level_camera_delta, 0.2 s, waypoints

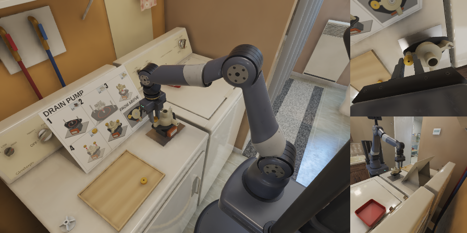R -93 636 662, 0 100 1, 66 0 75, 25. Camera 757, 0 69 73, 100 0 0

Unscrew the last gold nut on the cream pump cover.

R500500500500535500510
